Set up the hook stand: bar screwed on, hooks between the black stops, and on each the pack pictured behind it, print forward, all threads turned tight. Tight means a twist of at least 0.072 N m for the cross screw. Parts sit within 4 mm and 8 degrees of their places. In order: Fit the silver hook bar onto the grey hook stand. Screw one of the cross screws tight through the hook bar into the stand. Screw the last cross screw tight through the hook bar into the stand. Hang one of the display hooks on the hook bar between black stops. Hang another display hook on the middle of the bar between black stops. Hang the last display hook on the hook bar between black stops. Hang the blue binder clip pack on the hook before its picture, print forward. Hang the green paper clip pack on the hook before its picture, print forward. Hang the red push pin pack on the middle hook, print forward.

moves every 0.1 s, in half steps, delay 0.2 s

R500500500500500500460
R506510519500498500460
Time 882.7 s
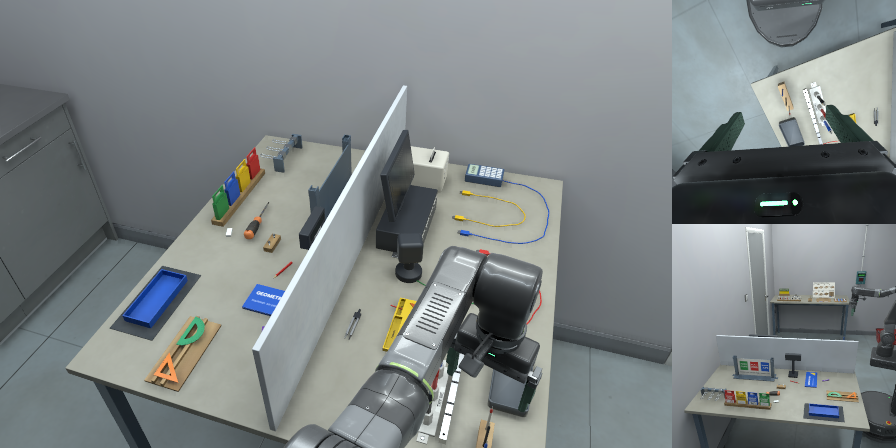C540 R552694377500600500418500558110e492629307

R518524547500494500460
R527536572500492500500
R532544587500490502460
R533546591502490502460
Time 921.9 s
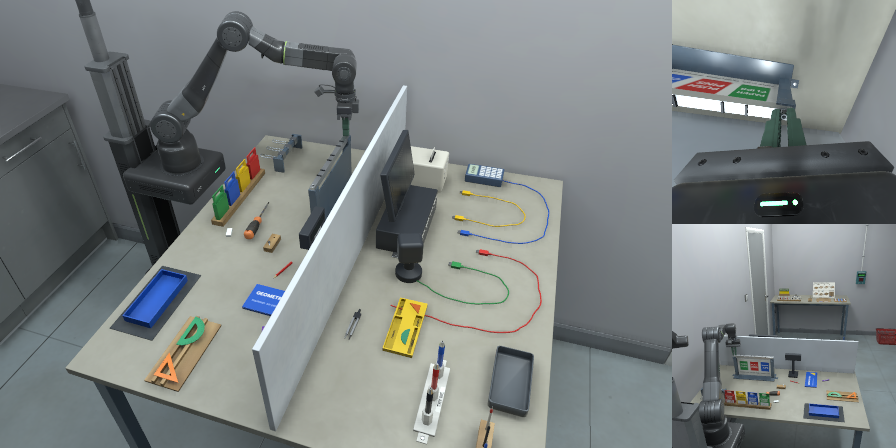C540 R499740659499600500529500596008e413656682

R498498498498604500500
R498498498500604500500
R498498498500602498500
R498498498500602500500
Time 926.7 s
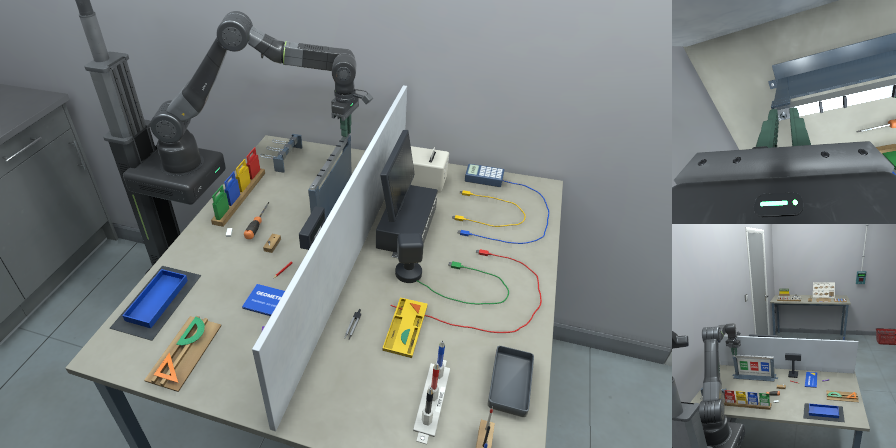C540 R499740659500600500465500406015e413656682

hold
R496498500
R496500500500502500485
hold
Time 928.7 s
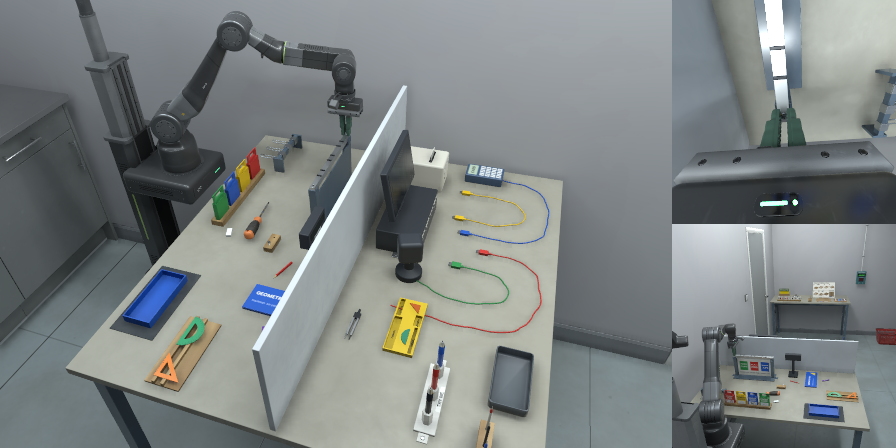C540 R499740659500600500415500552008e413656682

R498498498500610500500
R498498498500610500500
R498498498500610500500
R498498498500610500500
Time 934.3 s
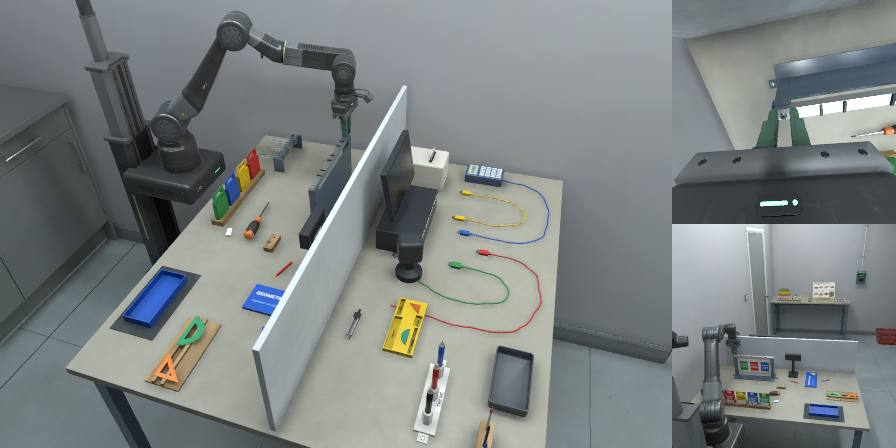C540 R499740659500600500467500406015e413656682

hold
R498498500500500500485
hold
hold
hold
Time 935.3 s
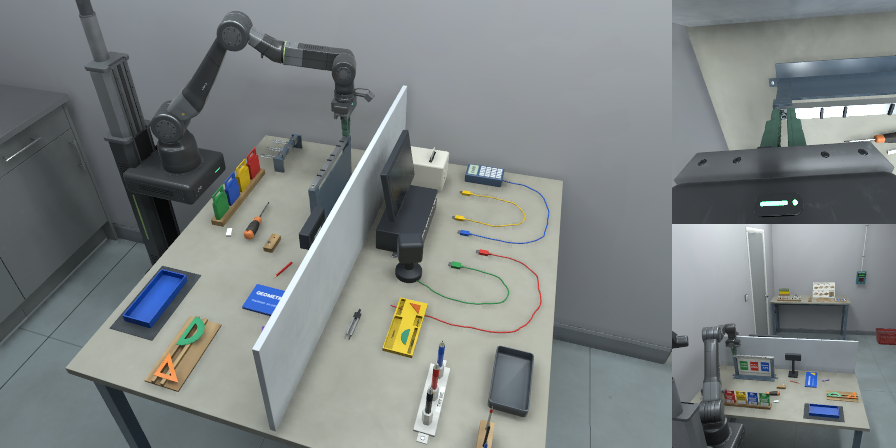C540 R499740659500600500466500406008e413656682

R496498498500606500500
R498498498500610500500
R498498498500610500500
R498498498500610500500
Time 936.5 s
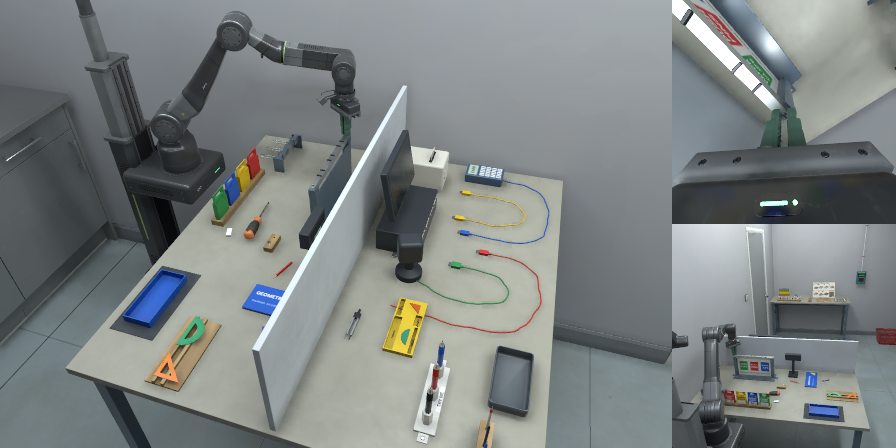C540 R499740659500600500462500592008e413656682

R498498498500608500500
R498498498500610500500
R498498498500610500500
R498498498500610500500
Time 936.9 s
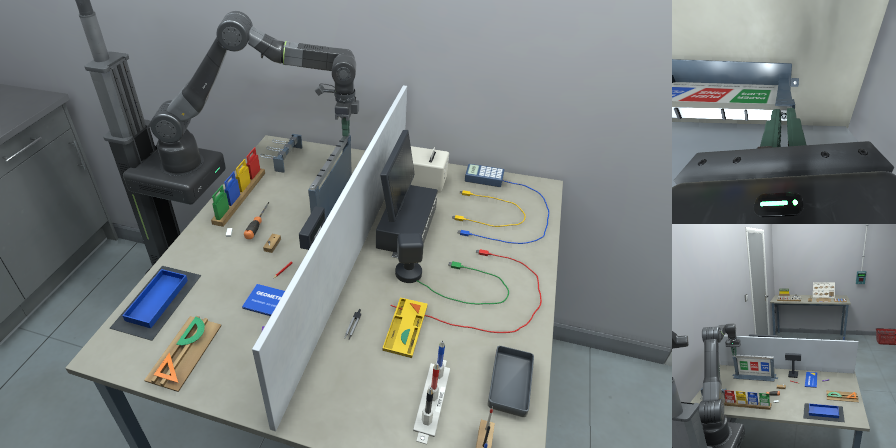C540 R499740660500600500542500591008e413656682

R498498498500610500500
R498498498500610500500
R498498496500610500500
R498498496500610500500
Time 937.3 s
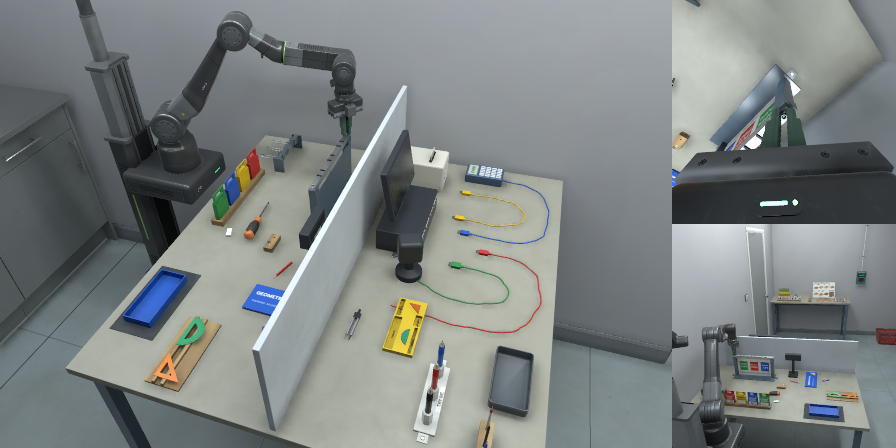C540 R499740660500600500595500530008e413656682

R498498496500610500500
R498498496500610500500
R498498496500610500500
R498498498500610500500
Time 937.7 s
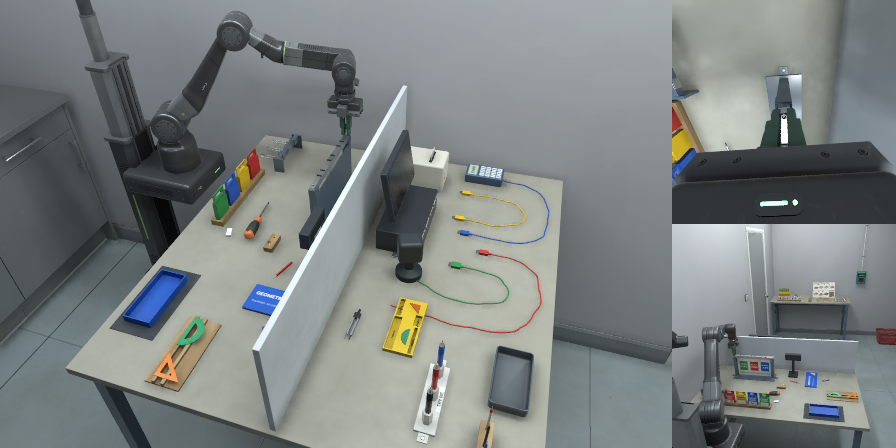C540 R499740660500600500586500449008e413656682

R498498498500608500500
R498498498500602500510
R496498498500564500507
R496498498500522500500
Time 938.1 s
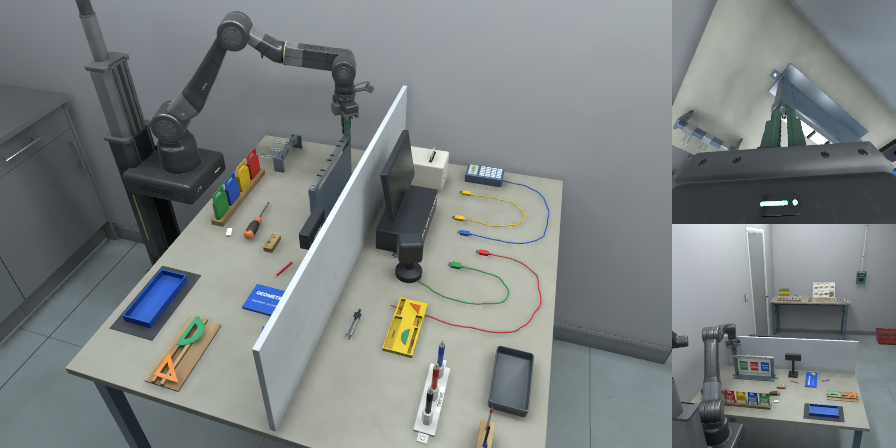C540 R499740659500600500523500403008e413656682

hold
R498498498500492500500
R498498500500454500500
R498498500500412500500
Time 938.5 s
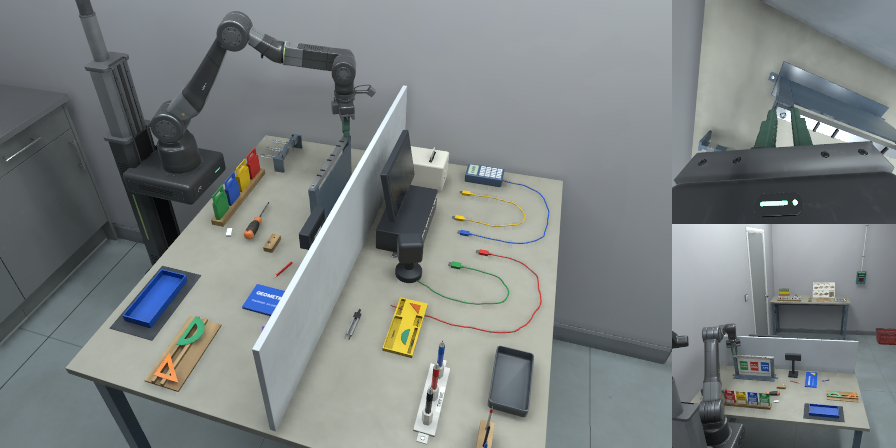C540 R499740659500600500515500401015e413656682

R498498500500394498500
R498498500500390498500
R496498500500390500500
R496498500500390502500
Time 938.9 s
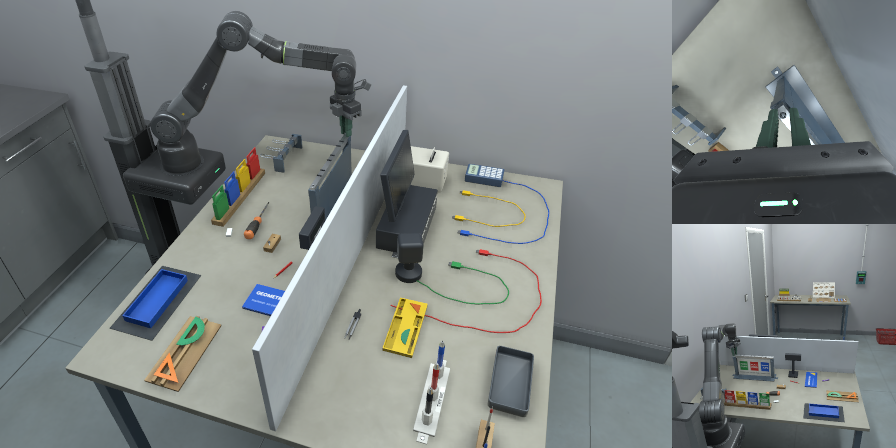C540 R499740659501600500578499437015e412655682

R498498500500390500500
R498498500500392500500
R498498500500392500500
R498498500502390500500
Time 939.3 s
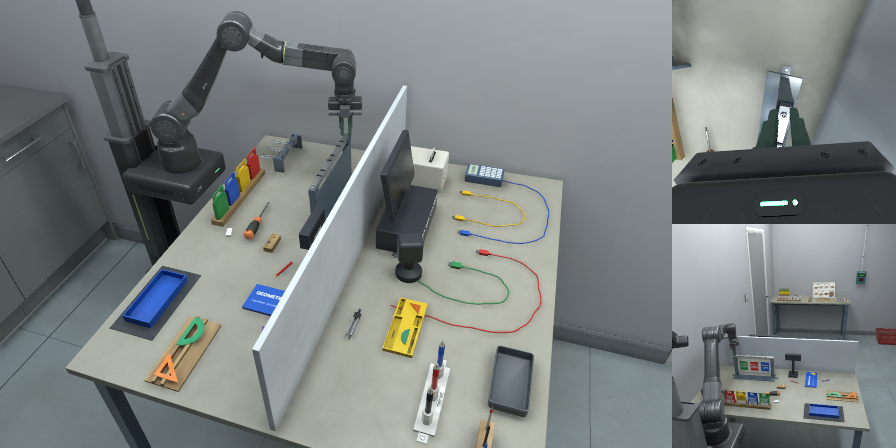C540 R499740659500600500599500515015e413655682

R498498500500390500500
R498498498500390500500
R498498500500390500500
R498500500500392500500
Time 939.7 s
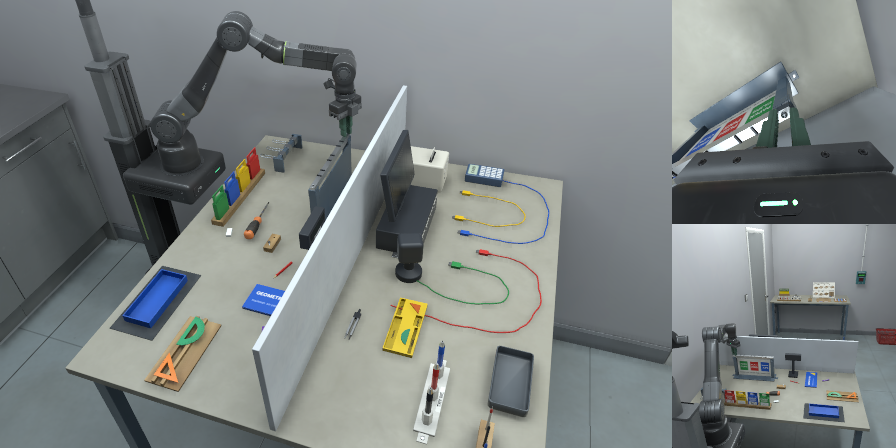C540 R499740659500600500555500584015e413656682

R496498500500392500500
R496498500500390500500
R498498498500390500500
R498498500500390500500
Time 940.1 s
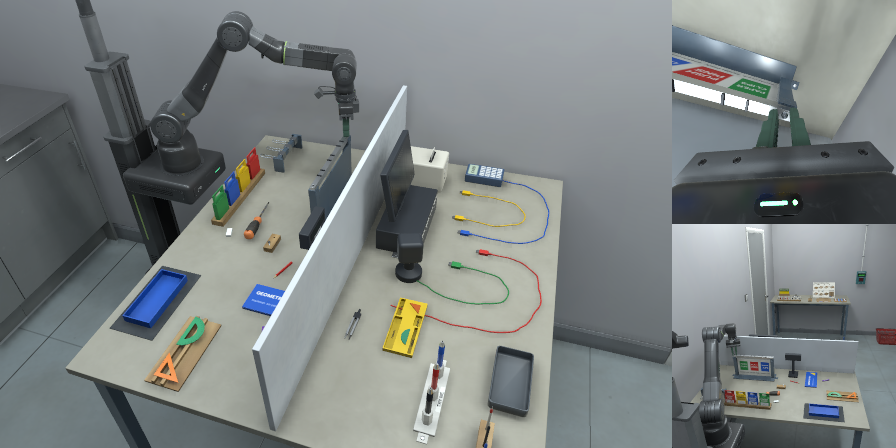C540 R499740659499600500475500597015e413656682

R498498500500390500500
R498498500500390500500
R498498500500392500500
R498498500500392500500
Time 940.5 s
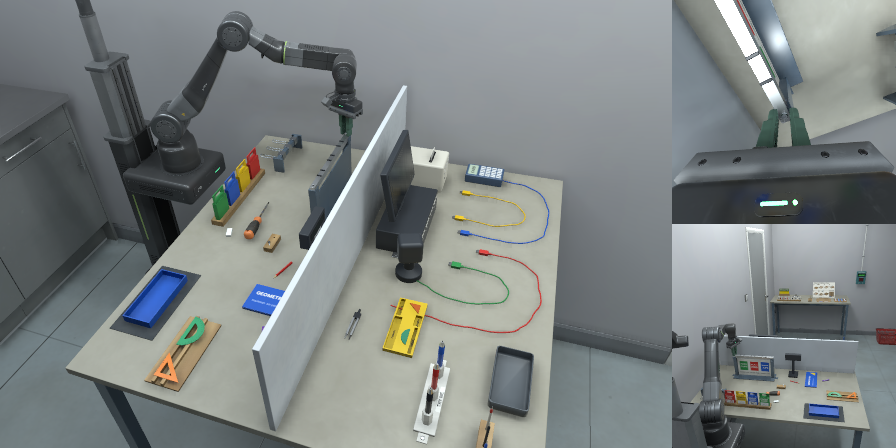C540 R499740659499600499412500547015e413656682

R498498500500390498500
R496498500502390498500
R496498498500390500500
R498500498500390500500
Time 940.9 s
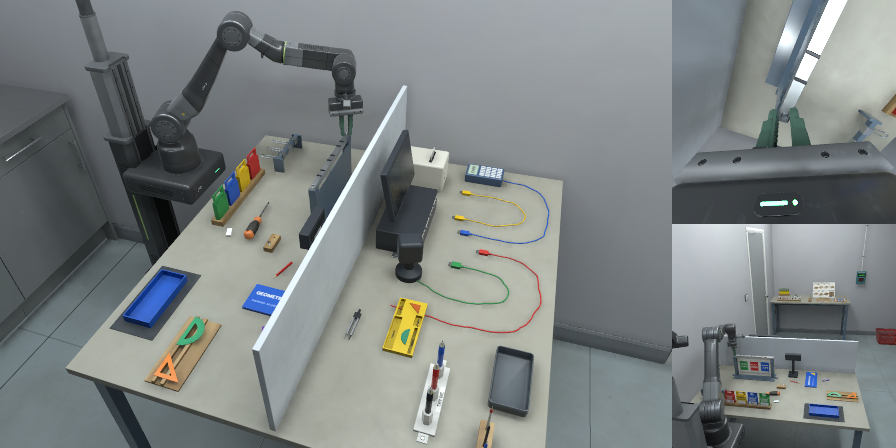C540 R499740659500600500406500466015e412655682

R498500500500392500500
R498498500500400500500
R498498500500436500500
R498498500
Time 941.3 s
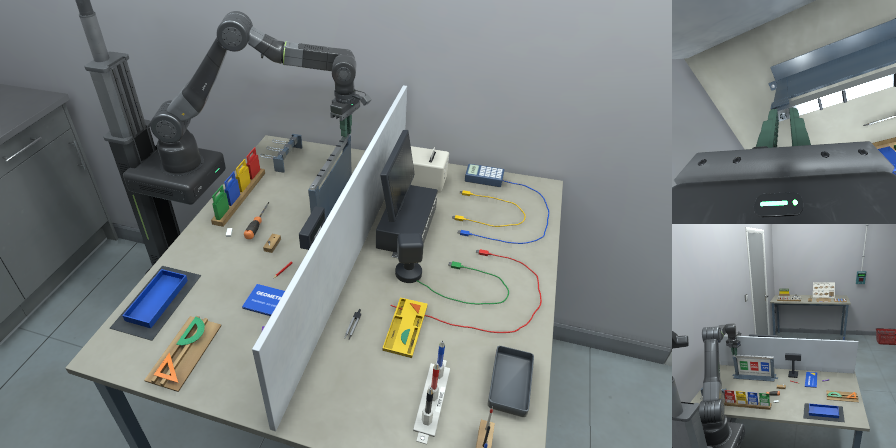C540 R499740659500600500459500409015e413656682

hold
hold
R496498500500500500485
hold
hold
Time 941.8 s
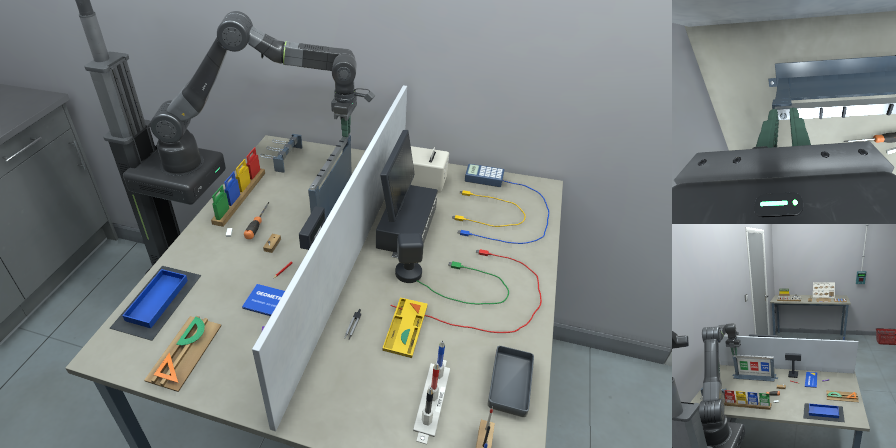C540 R499740659500600500468500405015e413656682

hold
hold
hold
R498498498500524500500
R498498498500568500500
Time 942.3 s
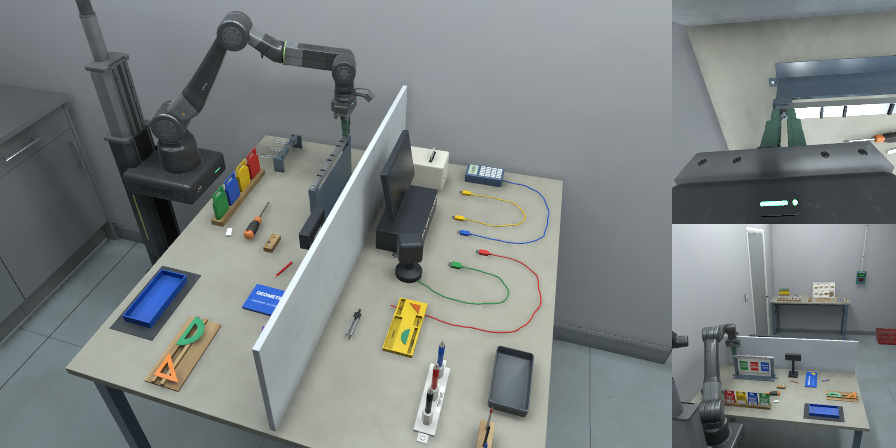C540 R499740659500600500469500405008e413656682

R498498498500600500500
R498498498500610500500
R498498498498610500500
R498498498498608500500
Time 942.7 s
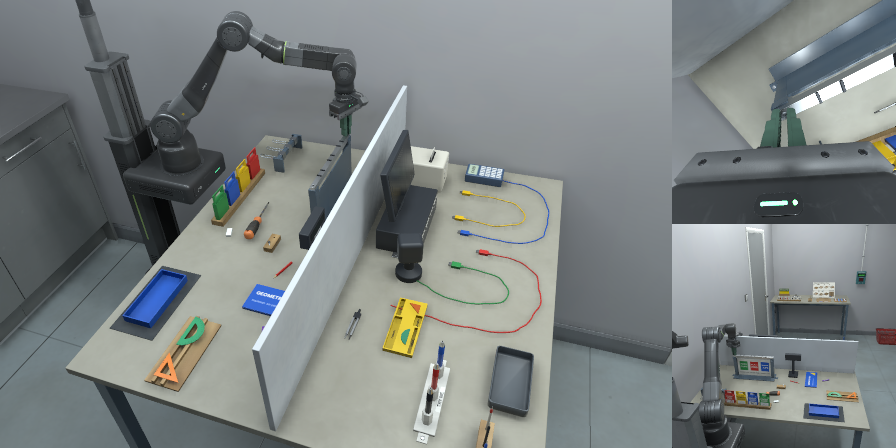C540 R499740659500600500417500444008e413656682

R498498498500608500500
R498498498500610500500
R498498498498610500500
R498498498498610500500
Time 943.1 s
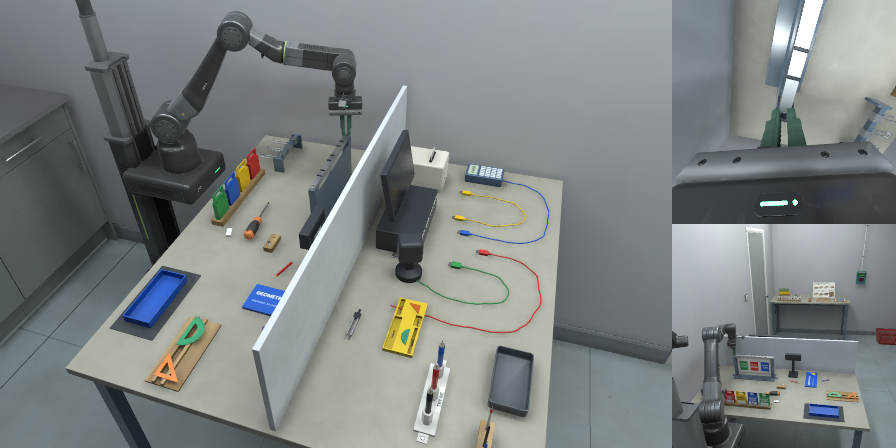C540 R499740659500600500403500523008e413656682

R498498498500610500500
R498498498500610500500
R498498498500608500500
R498498498500608500500
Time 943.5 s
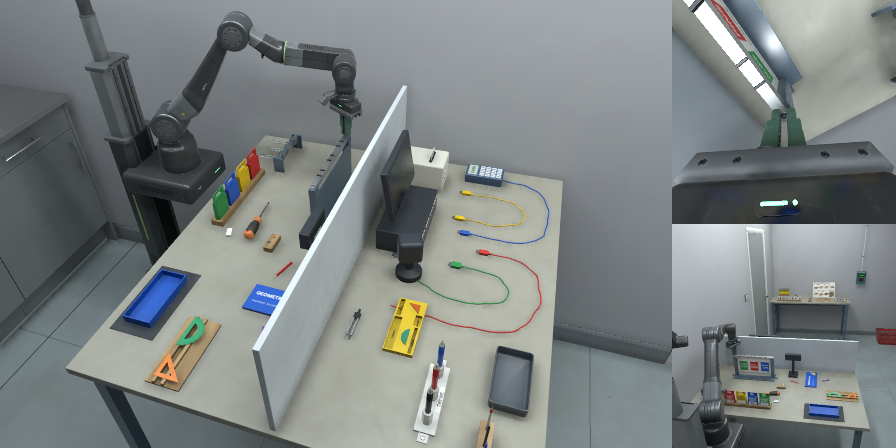C540 R499740659499600500452500588008e413656682

R498498498498610500500
R498498498498610500500
R498498498500610500500
R498498498500610500500
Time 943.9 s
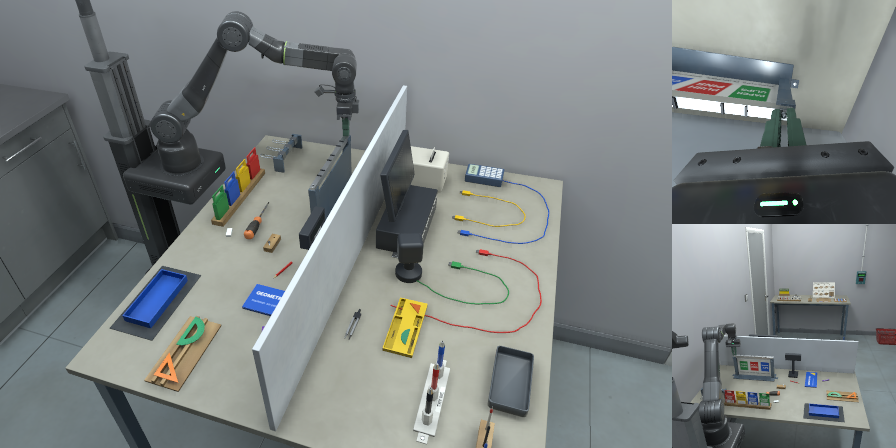C540 R499740659499600500532500595008e413656682

R498498498500610500500
R498498498498608500500
R498498498498608500500
R498498498498610500500
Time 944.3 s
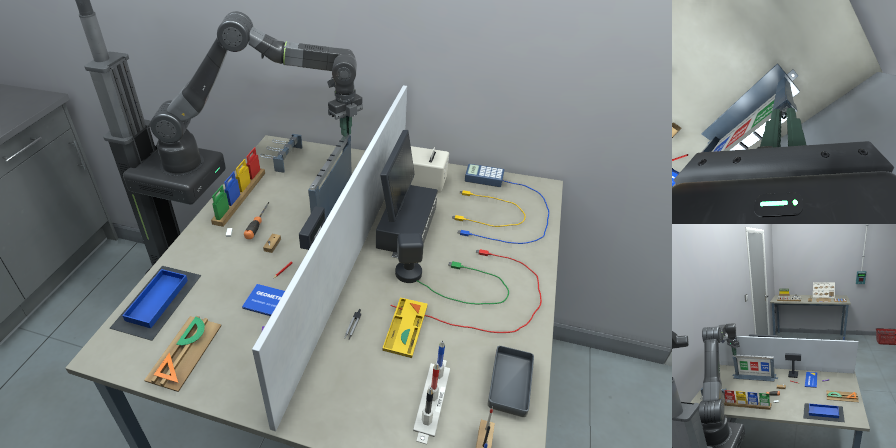C540 R499740659499600500592500540008e413656682

R498498498500610498500
R498498498500610498500
R498498498500610500500
R498498498498608500500
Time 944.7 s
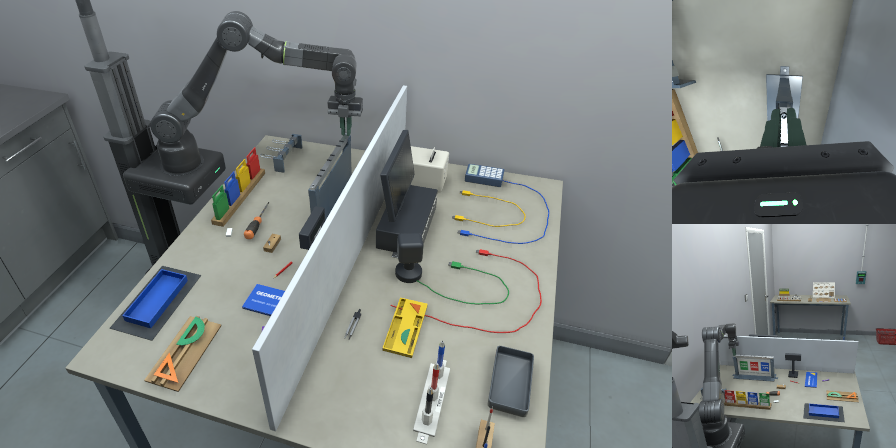C540 R499740659500600501591500459008e413656682

R498498498498608500500
R498498498500610500500
R498498498500586500510
R498498498500540500507
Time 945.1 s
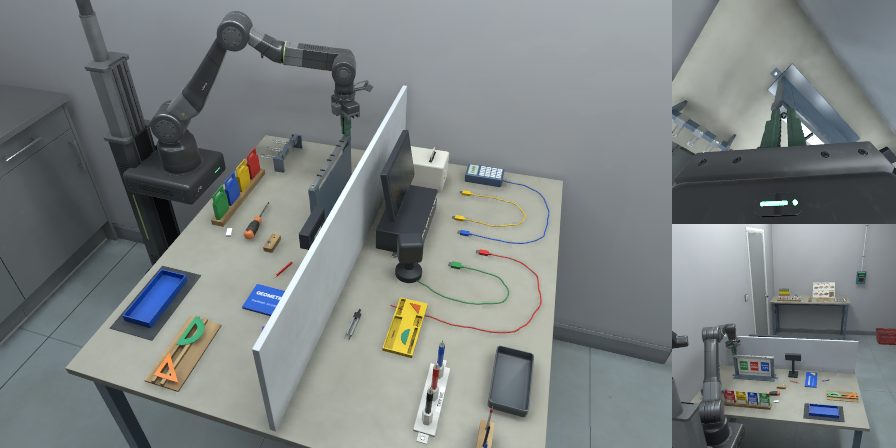C540 R499740659500600500531500405008e413656682

hold
hold
R498498500500474500500
R496498500500430500500
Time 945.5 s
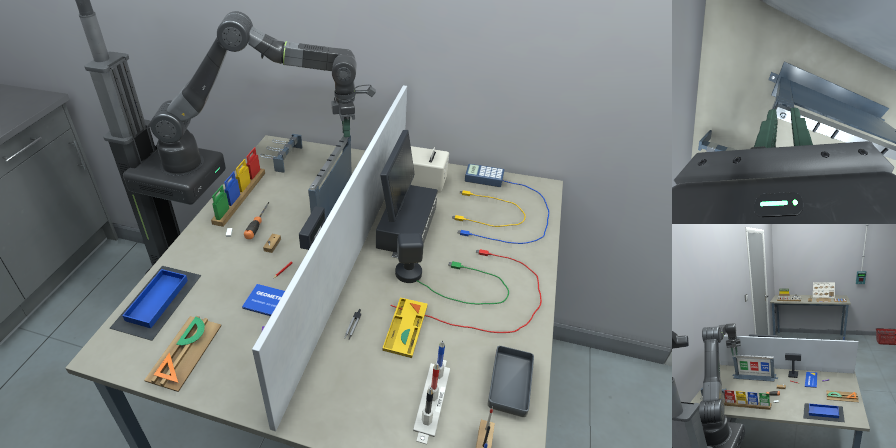C540 R499740659500600500513500401015e413656682

R496498500500402498500
R498498500500392498500
R498498500500390500500
R498498500500390500500
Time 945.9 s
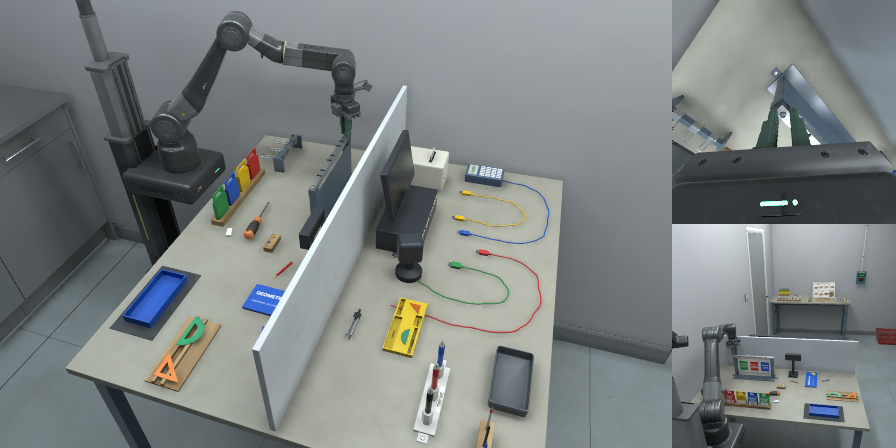C540 R499740659500600500571500430015e412655682

R498498500500390500500
R496498500500390500500
R498498500500392500500
R498498500500392500500
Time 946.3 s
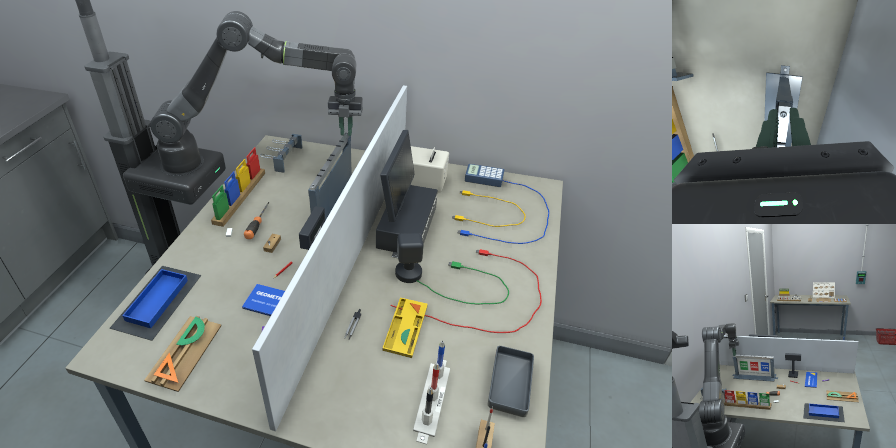C540 R499740659500600500600500506015e413656682

R498498500500390500500
R496498500500390500500
R496498500500390500500
R498498500500390500500
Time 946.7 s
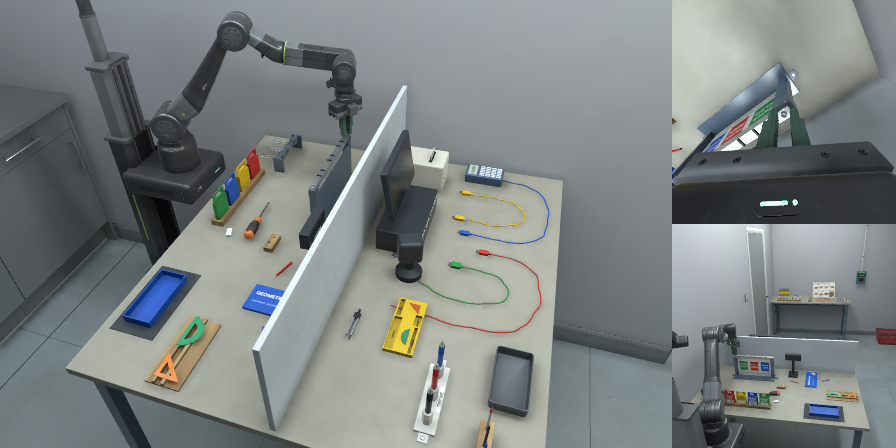C540 R499740659500600500563500577015e413656682

R498500500500390500500
R498500498500390500500
R498498498500392500500
R498498500500392500500
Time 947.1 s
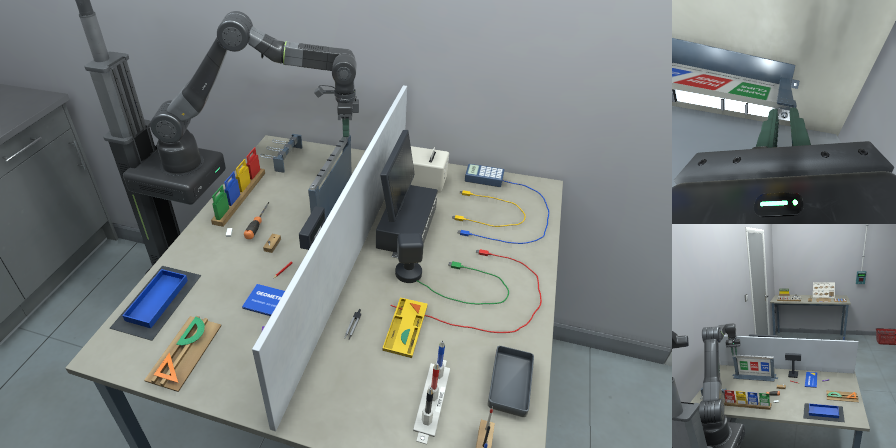C540 R499740659500600500485500599015e413656682

R498498500500390500500
R498498500500390500500
R496498500500390500500
R496498500500390500500
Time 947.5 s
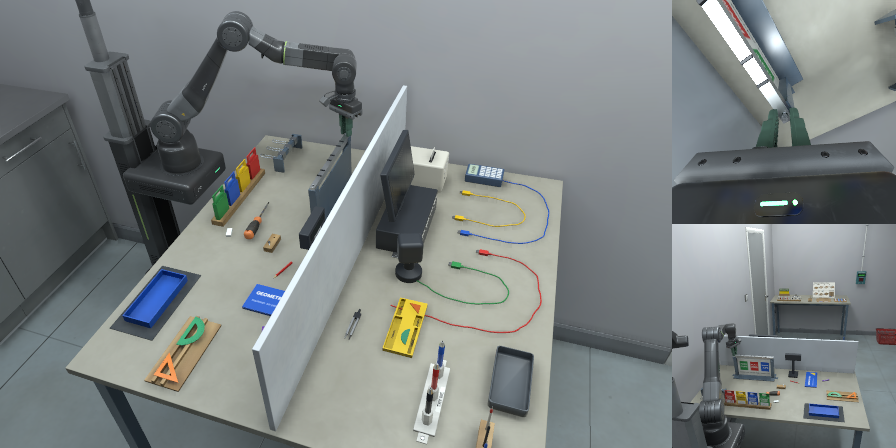C540 R499740659500600500417500555015e413656682

R498498500500390500500
R498498500500392500500
R498498500500392500500
R498498500502390500500
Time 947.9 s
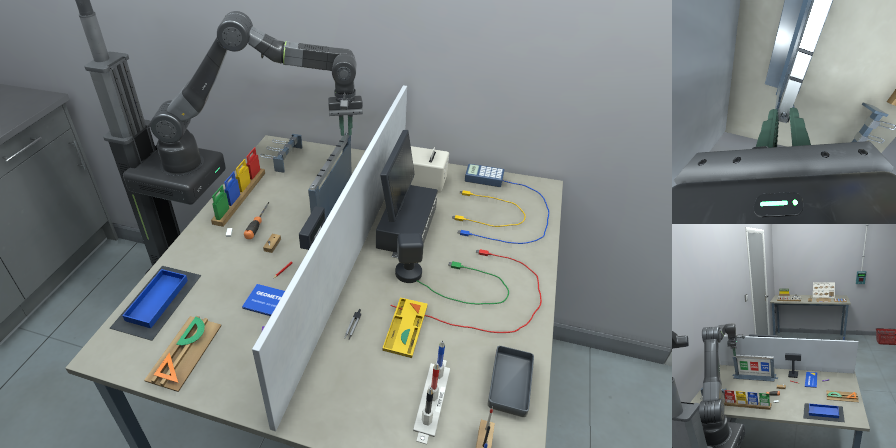C540 R499740659500600499403499476015e413656682

R498498500502390500500
R498498498500390498500
R498498498500416498500
R496498500500460500500
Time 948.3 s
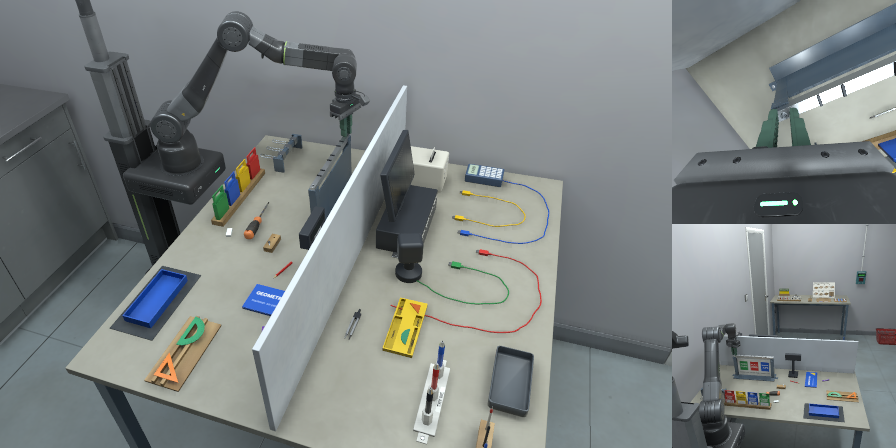C540 R499740659500600500453500412015e413656682

hold
hold
hold
R498502500
R498504500500500500485
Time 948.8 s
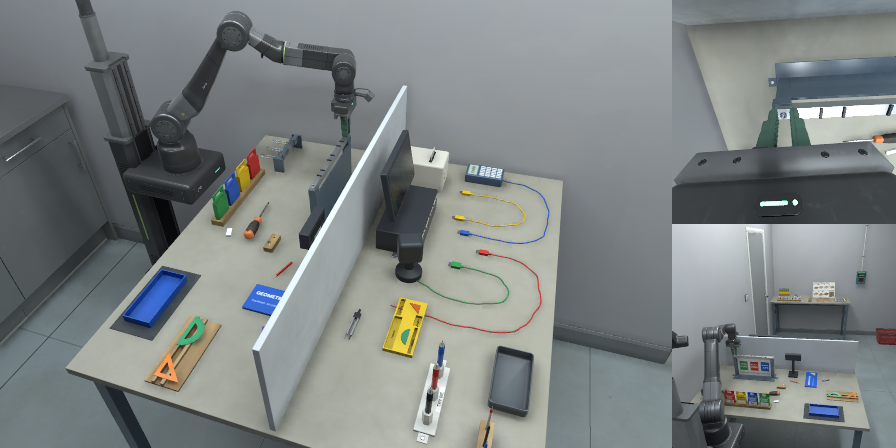C540 R499740659500600500469500405015e413656682

hold
hold
hold
R498502498500508500500
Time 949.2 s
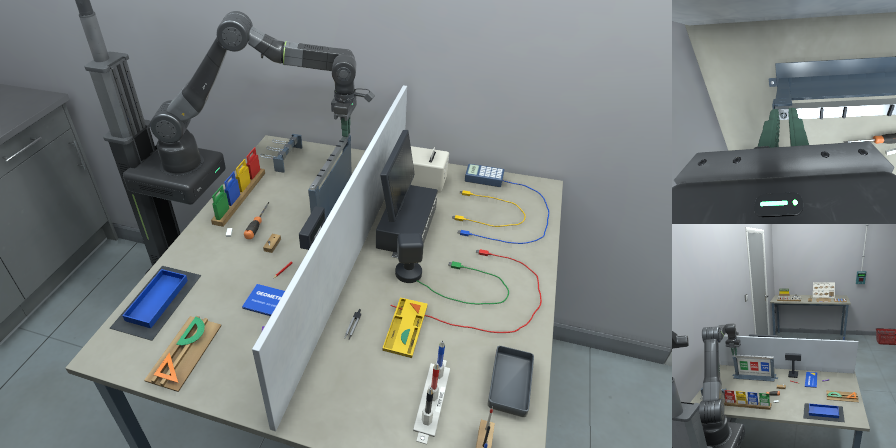C540 R499740659500600500469500405008e413656682

R498502498500546500500
R498502498500588500500
R498502498500608500500
R498502498500610500500
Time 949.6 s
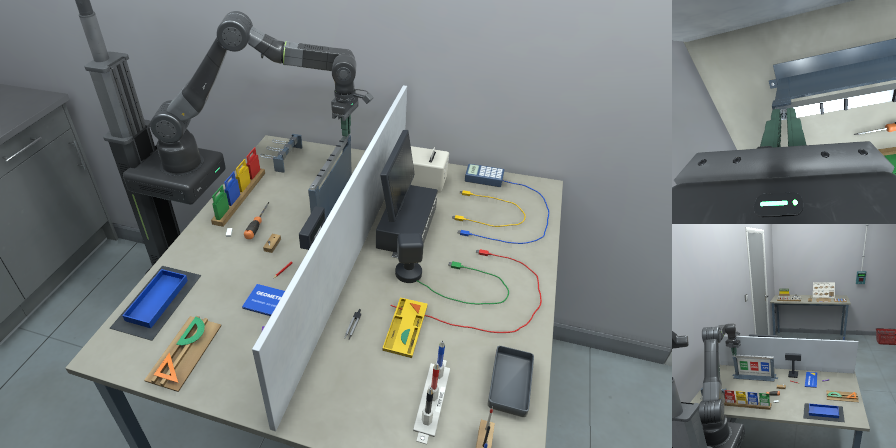C540 R499740659500600500440500420008e413656682

R498502498500610500500
R498502498500612500500
R498502498500612500500
R498502498500610500500
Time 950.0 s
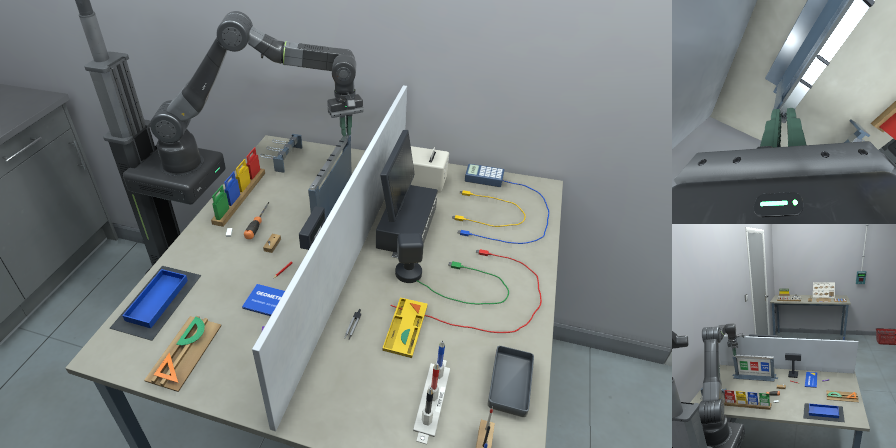C540 R499740659500600500400500491008e413656682

R498502498500610500500
R498502498500612500500
R498502498500612500500
R498502498500612500500
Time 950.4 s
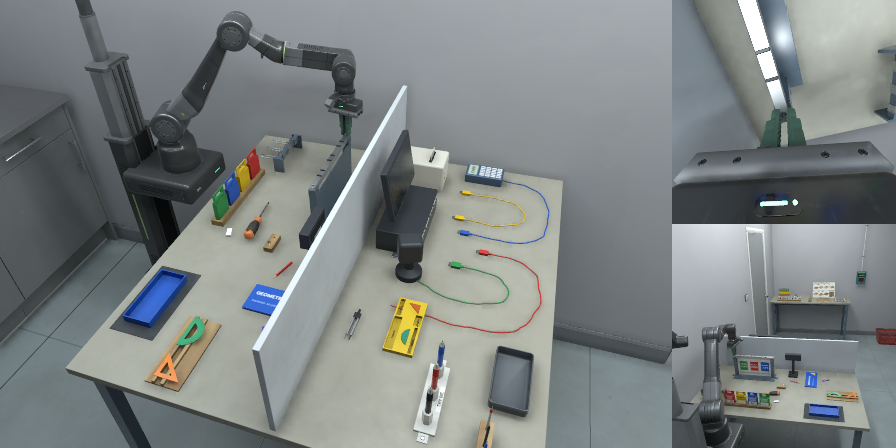C540 R499740659500600500426500568008e413656682

R498502498500612500500
R498502498500610500500
R498502498500610500500
R498502498500612500500
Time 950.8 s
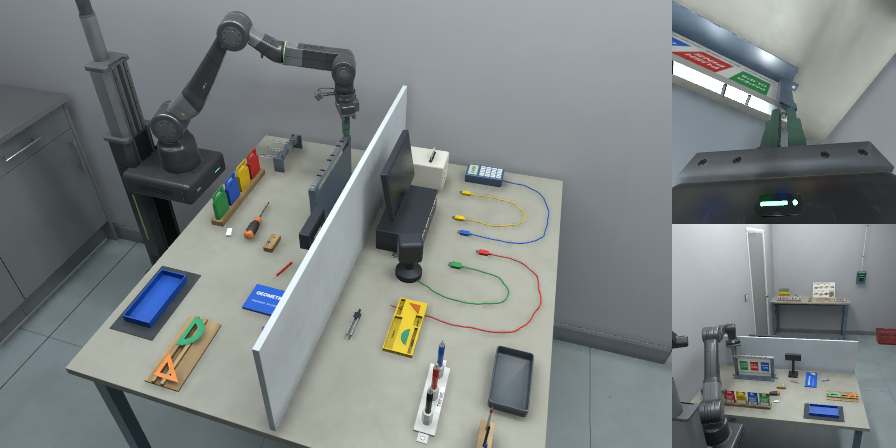C540 R499740659500600500501500600008e413656682

R498502498500612500500
R498502498500610500500
R498502498500610500500
R496502498500610500500
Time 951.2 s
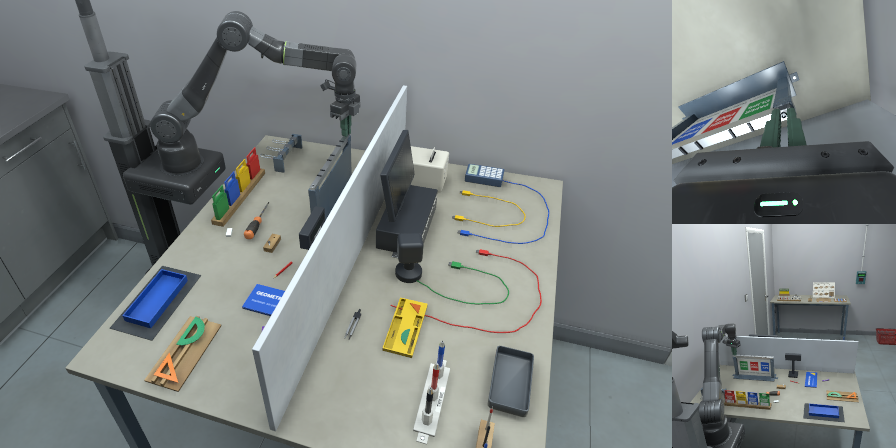C540 R499740659500600500575500567008e413656682

R496502498500610500500
R498502500500612500500
R498502500500612500500
R498502500500610500500
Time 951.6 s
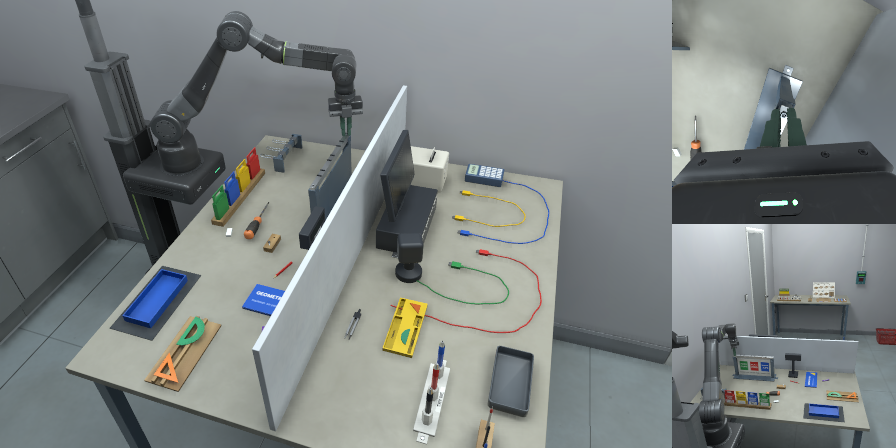C540 R499740659500600500599500489008e413656682

R498502500500610500500
R498502500500610500500
R498502498500610500500
R498502498500604500510
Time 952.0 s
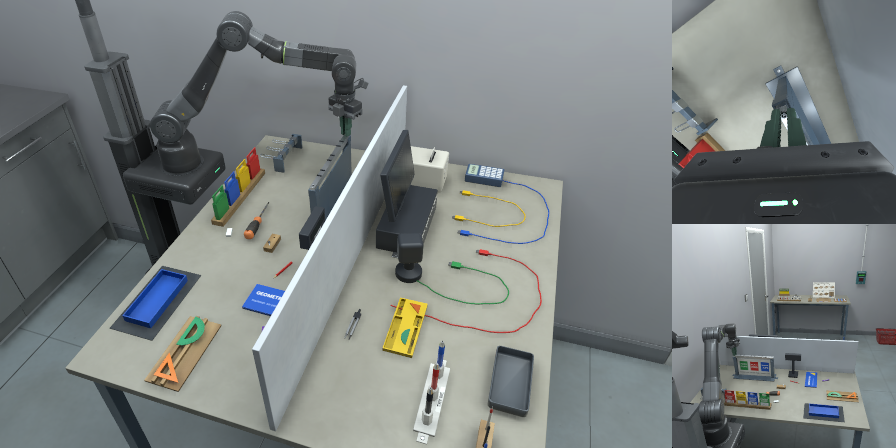C540 R499740659500600500559500419008e413656682

R498502498500564500507
R498502498500522498500
hold
R498502496500500500500
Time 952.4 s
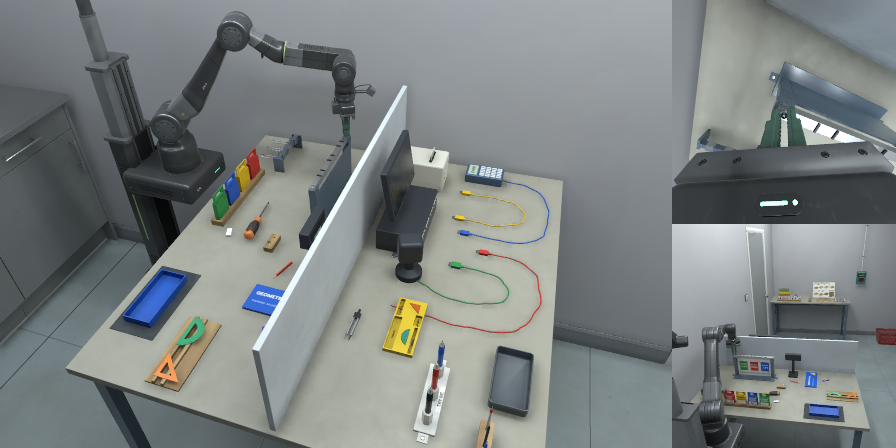C540 R499740660500600500514500401014e413656682

hold
hold
hold
R492470492500496500500
R485442481500488500507
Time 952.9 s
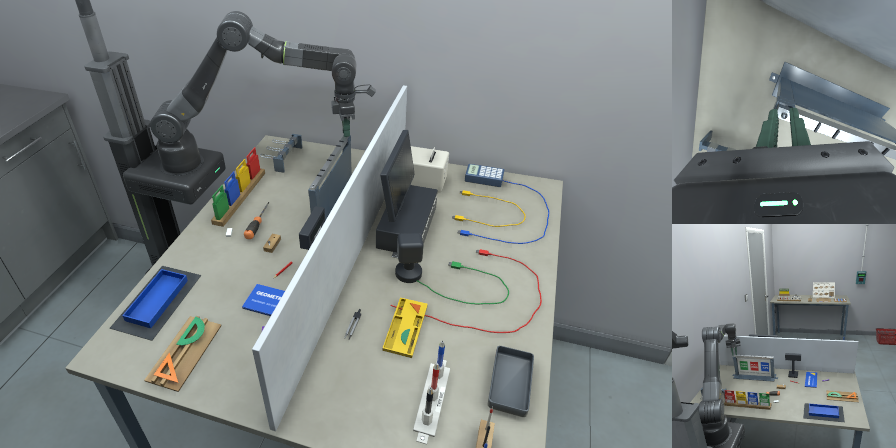C540 R499740660500600500513500401014e413656682

R466444457500472498500
R448470434500456500500
R441490420500446500500
R439502418500444500500
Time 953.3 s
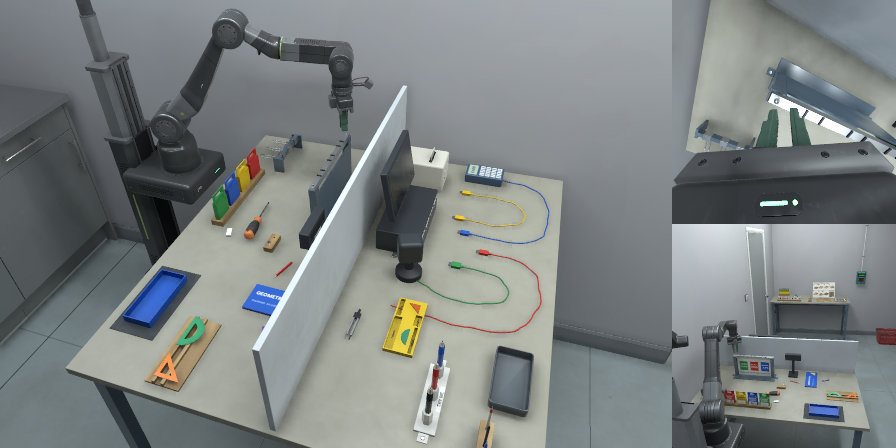C540 R494731653500600500528500404021e407651678

R437508418500444500500
R437510418500444500500
R437508416498444500500
R437508416498444500500
